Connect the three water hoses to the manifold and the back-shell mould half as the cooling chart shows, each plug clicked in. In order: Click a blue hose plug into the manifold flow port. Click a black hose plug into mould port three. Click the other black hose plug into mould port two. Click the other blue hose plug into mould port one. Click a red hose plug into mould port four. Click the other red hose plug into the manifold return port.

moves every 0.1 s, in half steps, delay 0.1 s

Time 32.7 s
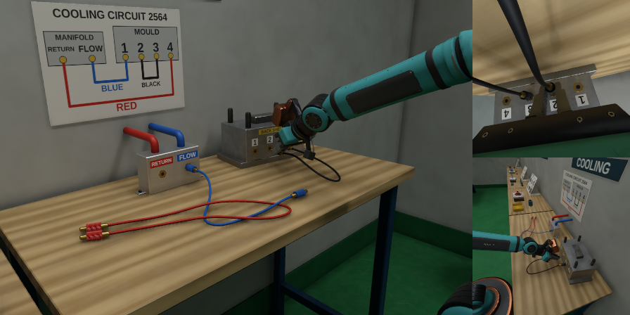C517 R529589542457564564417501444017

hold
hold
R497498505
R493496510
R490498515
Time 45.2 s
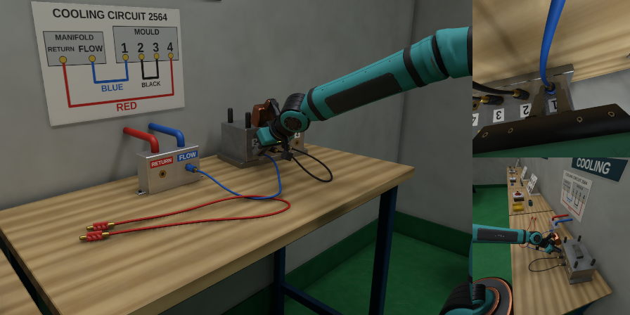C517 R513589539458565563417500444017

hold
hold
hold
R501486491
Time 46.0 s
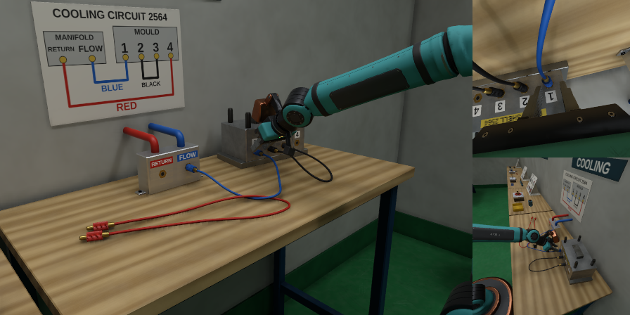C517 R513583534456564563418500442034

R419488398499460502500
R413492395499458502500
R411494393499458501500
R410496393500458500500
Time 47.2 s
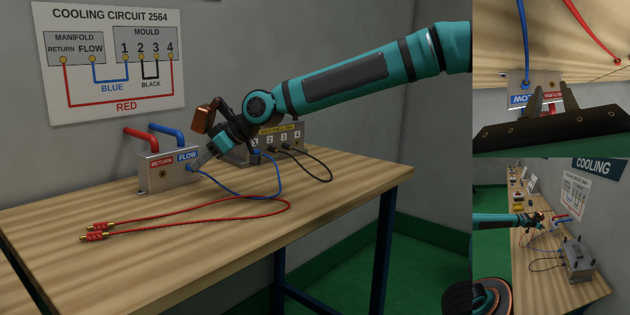C517 R468580479426565517477500403034

R417496390500458502500
R416496390498458502500
R415496390498458500500
R417494391498458500500
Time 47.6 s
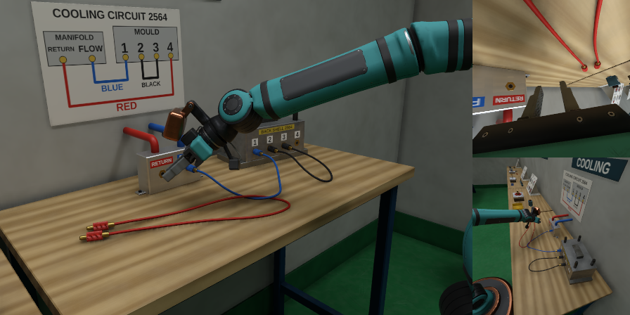C517 R453580460424565499502500400034

R417494392498458500500
R427496401498460502500
R437496418498466502500
R458496443500476502500
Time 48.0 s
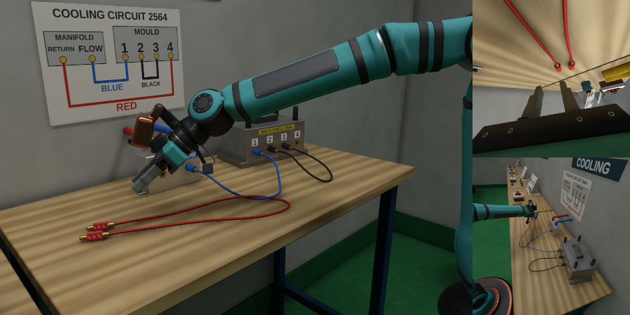C517 R439580442427565480526500403034

R478496469
hold
R501496498
hold
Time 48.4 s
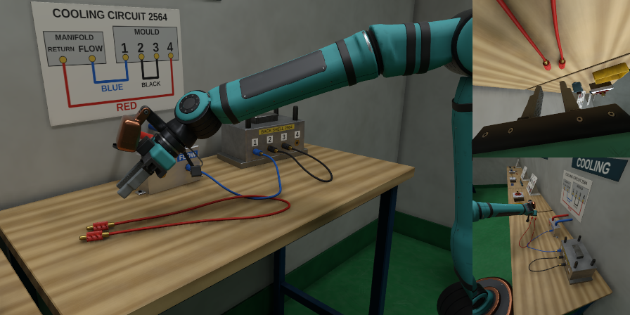C517 R435580436428565475533500406034

hold
hold
hold
R502496501
R501496503
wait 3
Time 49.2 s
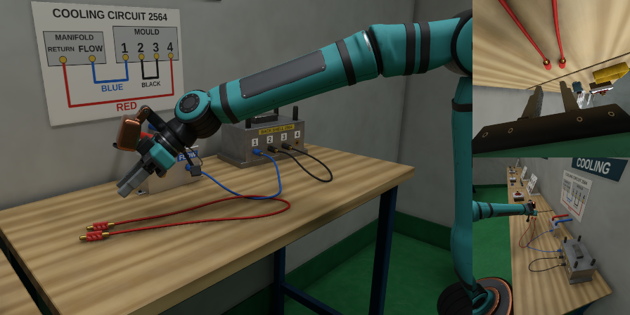C517 R435579437428565475533500406034

R492516497
R480538495
R467562493
R461572491
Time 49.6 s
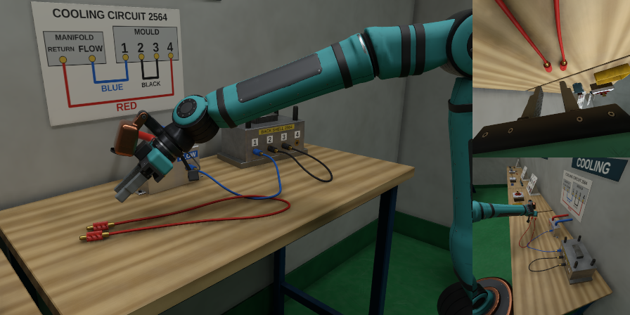C517 R432583436428564475533500406034

R463564489499502502500
R470552489
R475540491
R479534493
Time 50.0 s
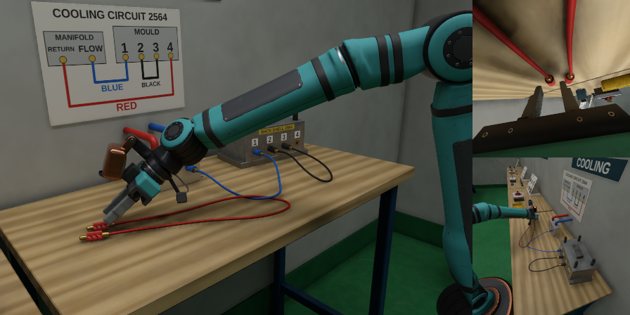C517 R426595434427564475532500405034

R485522495
hold
hold
R502498501500500500466
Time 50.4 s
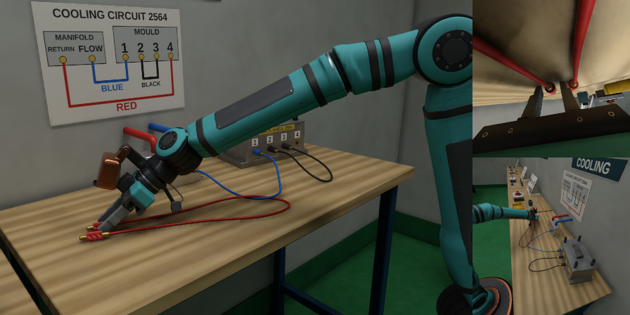C517 R423599433427564475532500405034

hold
hold
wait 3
R518476510500504500500
R535454521500510500500
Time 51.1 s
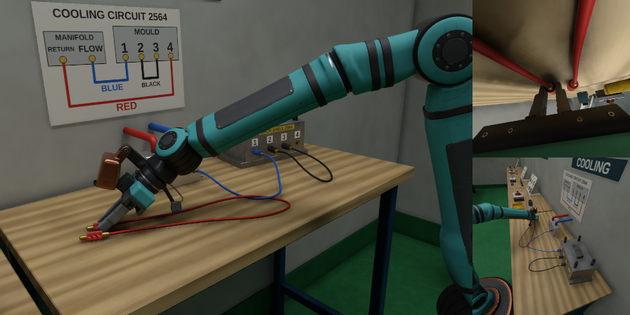C517 R423599433427564475532500405017

R558424534500518500500
R572410544500524500500
R583414557500528500500
R592428568500530500500
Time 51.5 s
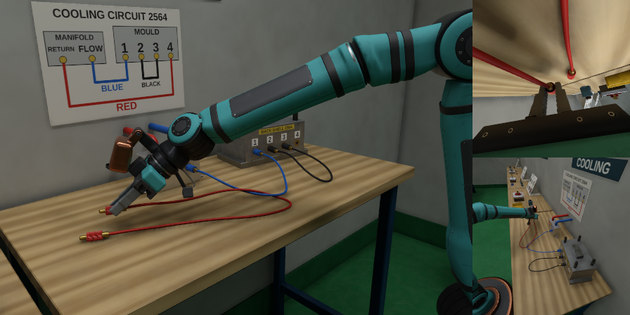C517 R431589438426564481524500403017

R598452581500530500500
R602472587500528500500
R603490594500528498500
R602496593502528498500
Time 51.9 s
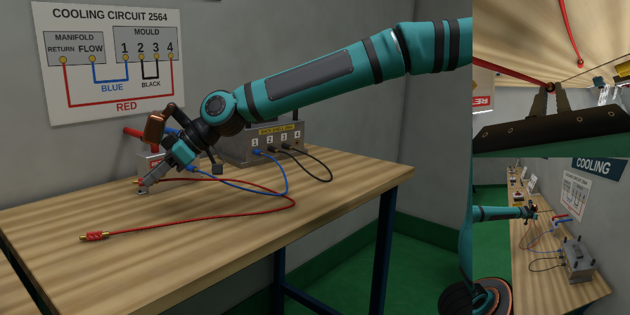C517 R448579451423564494507499400017

R602498595502528498500
R604500594502526500500
R604500596500526500500
R604502596500528500500
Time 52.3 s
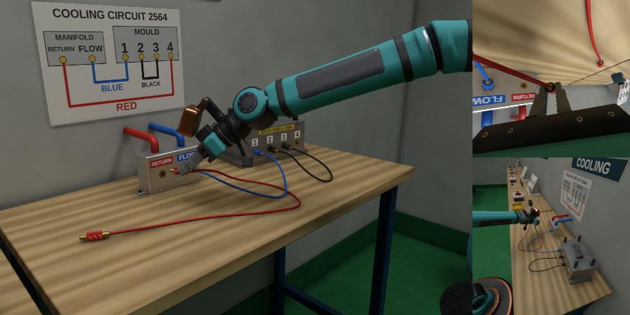C517 R465579468424564507490499400017

R604500595502528498500
R604502595502528498500
R603500594502528498500
R604502595500528500500
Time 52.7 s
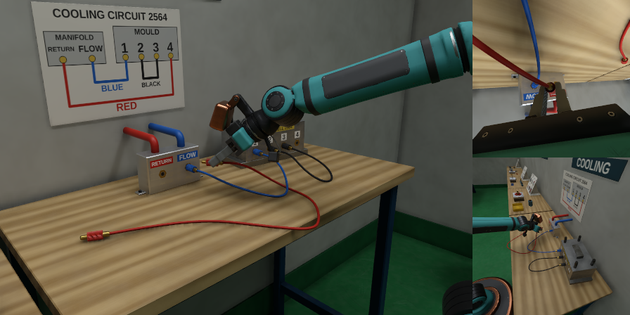C517 R483579484426564519474500403017

R605500595502528499500
R606500596502528499500
R605500596501528497500
R604500594499528498500
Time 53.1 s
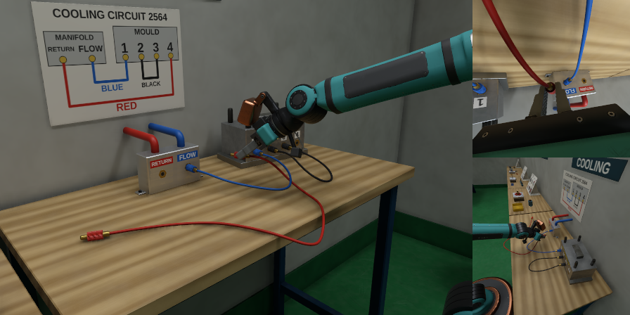C517 R501579501430564531459499409017

R606502595499528498500
R605500595502526499500
R607500594502526499500
R606500595502528499500
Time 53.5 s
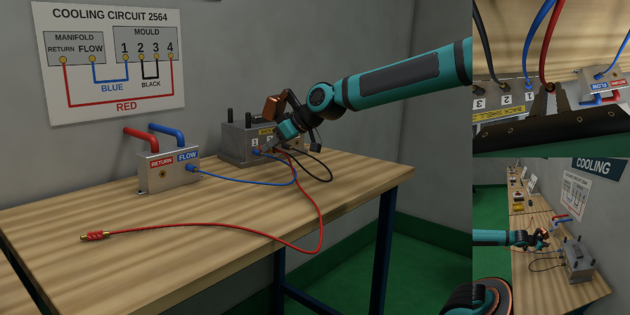C517 R520579518436564542445499417017

R607500593500528497500
R607500594500528497500
R605502595502526499500
R603508596501526499500
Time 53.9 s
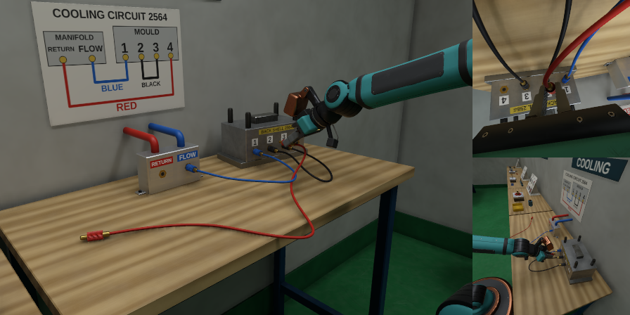C517 R538580534444565552432499427017

R588524596501528499500
R567542592500528500500
R536546578500524500500
R512538560
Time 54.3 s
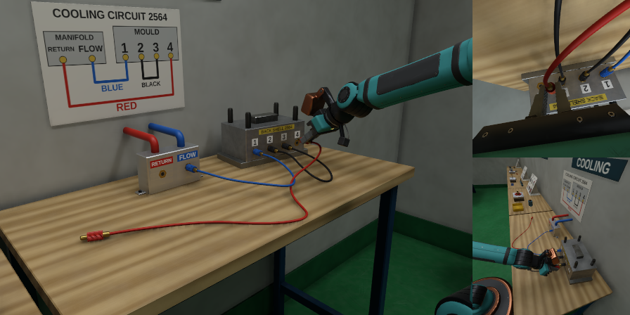C517 R554583550453565560421499439017

R500520534501508498500
hold
hold
R499498497
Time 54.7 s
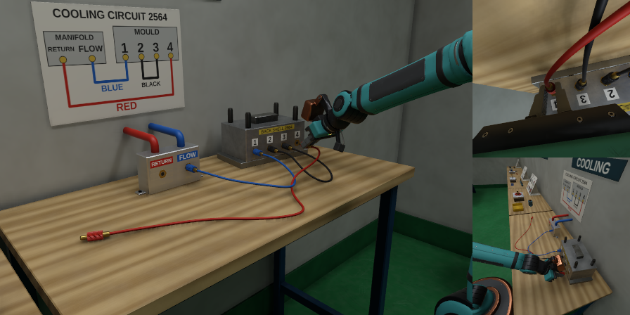C517 R555589558458565563417500445017

hold
hold
R501498498
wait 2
R502498497
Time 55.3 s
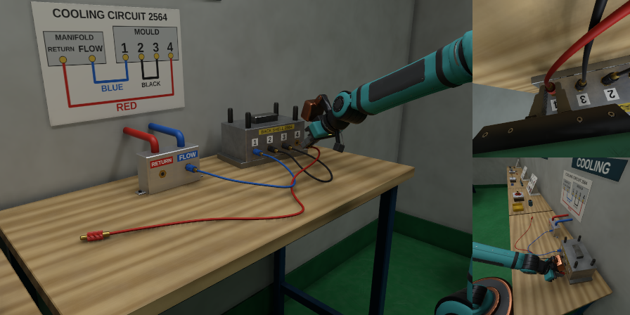C517 R555589558458565563417500445017

hold
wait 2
R495496504
R491496511
R486496517
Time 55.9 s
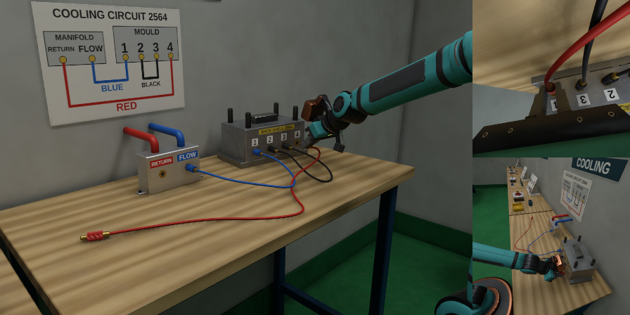C517 R555589558458565563417500445017

R488498518
R487496520502500501500
R484496523
R481498526
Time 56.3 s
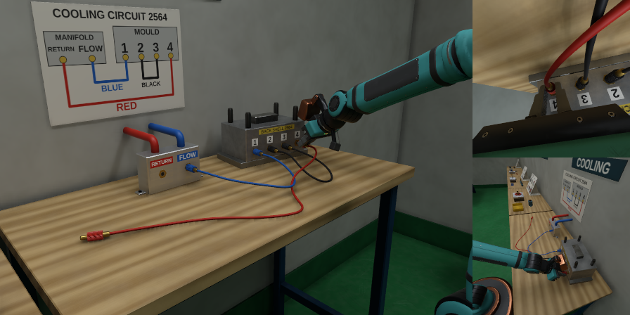C517 R552589562458565563417500445017

R480498527
R483498525
R488496518
R496496507
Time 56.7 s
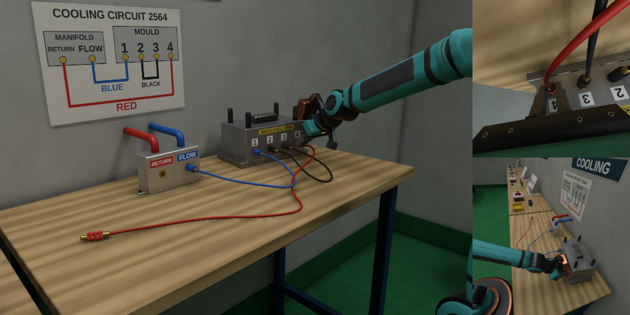C517 R551589564458566563417500445017

R502496497
R504496493
hold
hold
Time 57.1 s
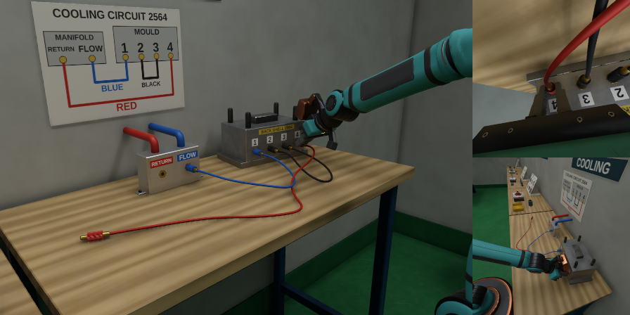C517 R551589564458565563417500445017

hold
R502496497500500500517
hold
hold
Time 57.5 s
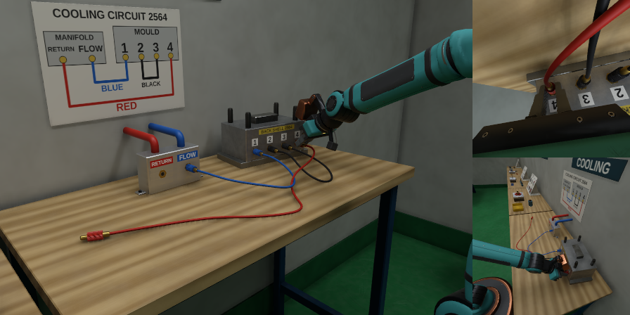C517 R551589564458565564417500445021

hold
R502486489
R504462476
R490452450502492501500
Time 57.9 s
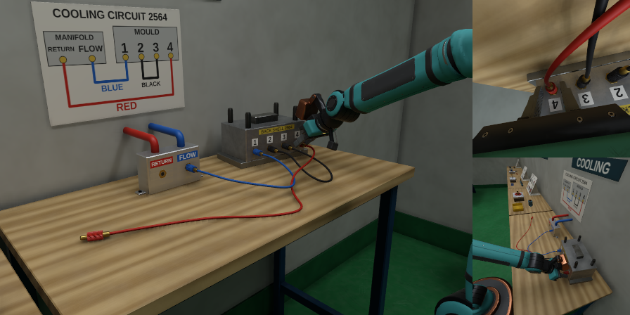C517 R551588563458565564417500445034

R460460423500482500500
R429478401500472500500
R410488393500468500500
R406492390500466500500
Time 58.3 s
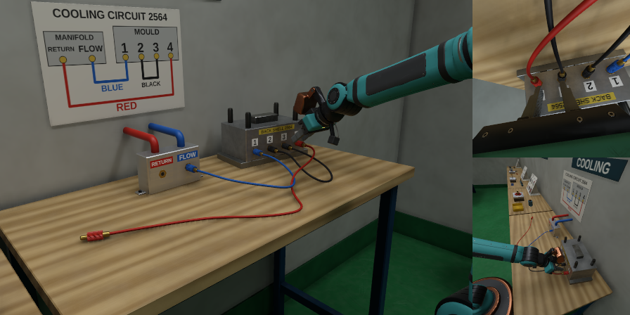C517 R546582552453565560422500438034

R405494390499466502500
R406496390499466501500
R406496388499466501500
R406496389500466500500
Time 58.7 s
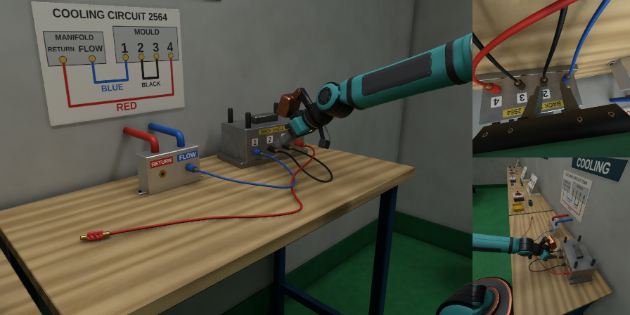C517 R529581533442564550435500424034

R407494388498466501500
R407494389498466501500
R407494388498466501500
R407496389498466501500
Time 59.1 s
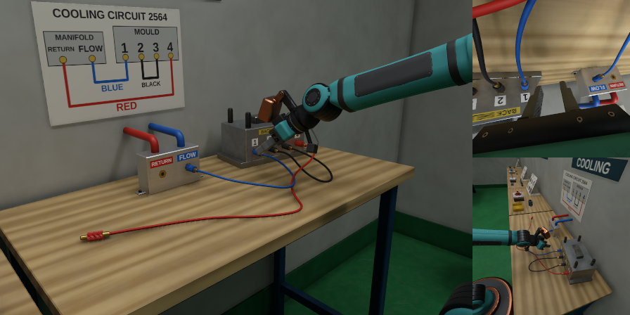C517 R513580514433565537452500412034

R407496387499466503500
R406496388499466503500
R407494387498466501500
R408494388500466500500
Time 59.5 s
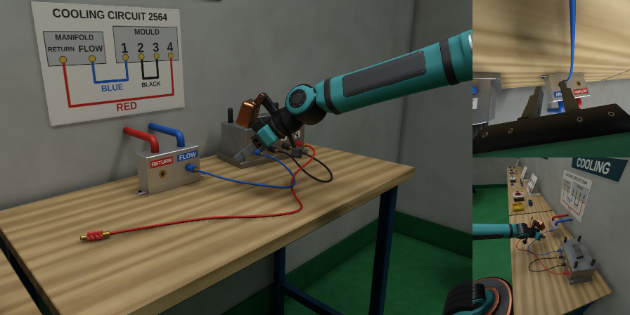C517 R496580494427564523470500405034

R409494389500466500500
R409496388498466502500
R409494387498466502500
R410496387498466500500
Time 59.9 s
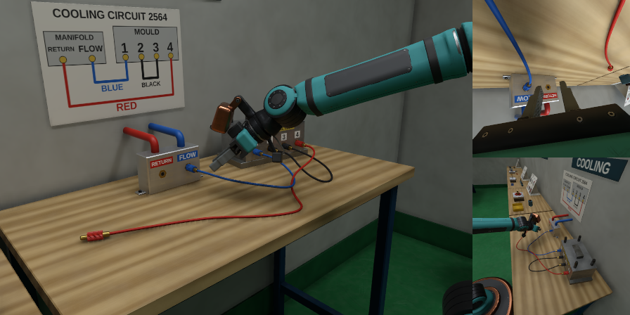C517 R480579475424565508489501401034

R412494387500466500500
R411494389498466500500
R411494388498466502500
R410496389498466502500
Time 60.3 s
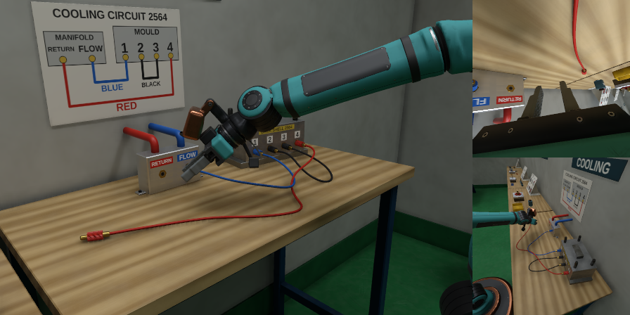C517 R464579456424565493509501400034

R411496388500466502500
R418494398500468502500
R433494413500474500500
R453496440498482501500
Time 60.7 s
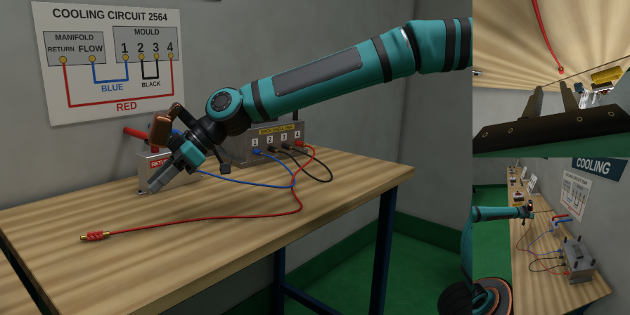C517 R449578437427565478529501404034

R476496466
hold
R501496498500498500500
hold
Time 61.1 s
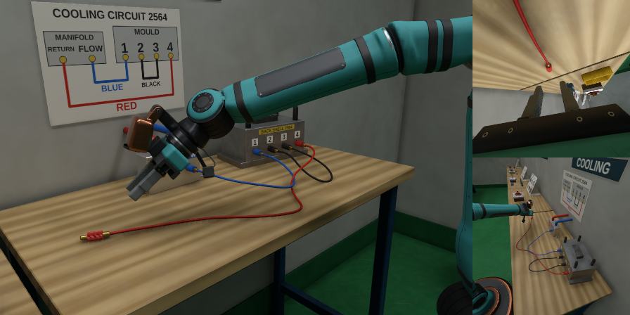C517 R442578429429564472536500407034

hold
hold
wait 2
R501498503
hold
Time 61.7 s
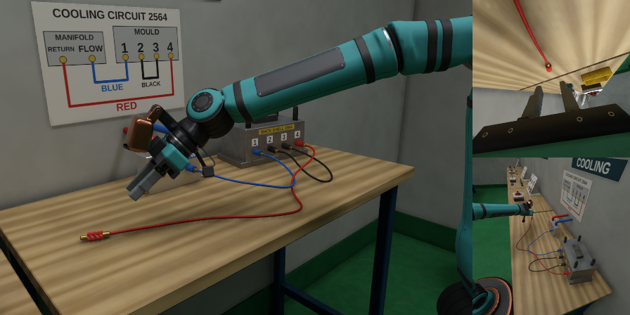C517 R442578429429565472537500407034

hold
R504496501
hold
hold
R483516493499502502500
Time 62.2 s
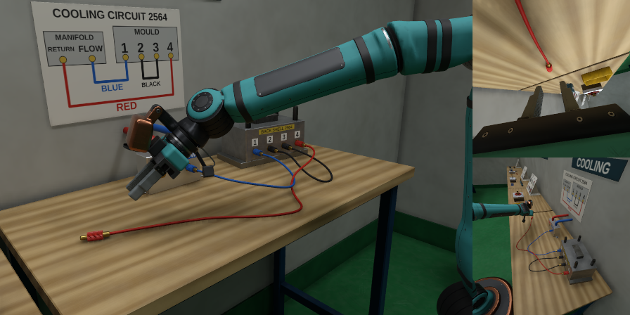C517 R442578429429565472537500407034

R463538485499506502500
R438564478499510502500
R430574475500512500500
R436570477
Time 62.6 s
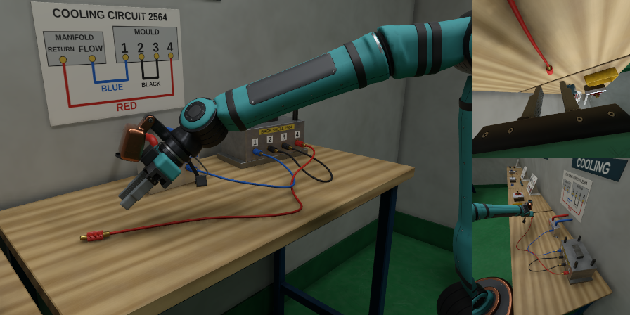C517 R437584427428564474534500406034

R450558481500506500500
R464544488
R473536491
R483522495
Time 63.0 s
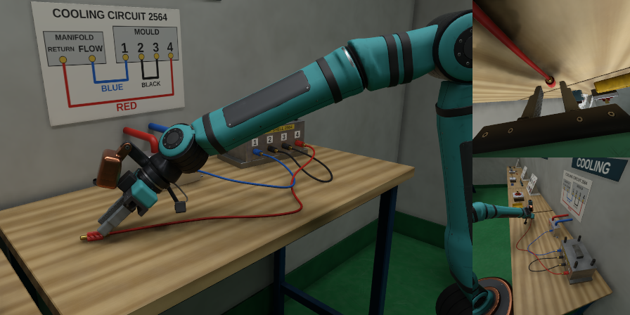C517 R426596424427564477530500405034

hold
R500500500
R502498501499500502466
hold
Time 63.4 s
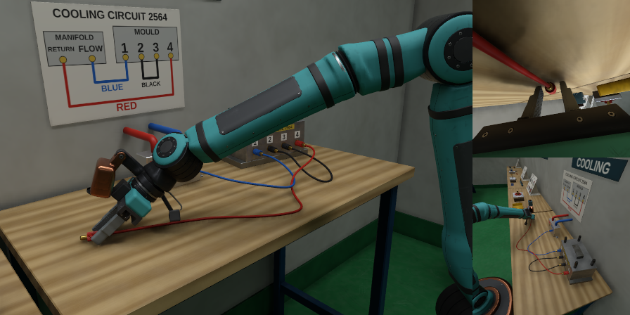C517 R424599423427564477530500405034

hold
hold
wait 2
R513480510500510500500
R527460521500520500500
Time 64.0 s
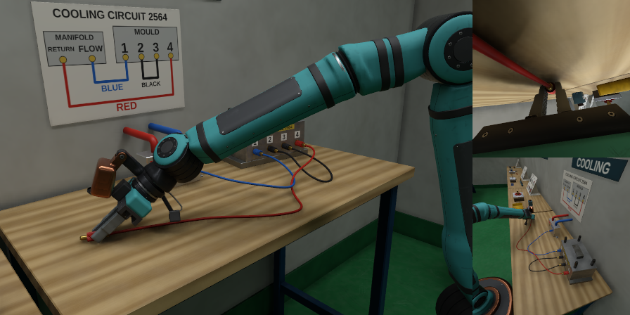C517 R424599423426564477530500405017

R541438531500530500500
R548432537500536500500
R548432545500540500500
R549440552500540500500
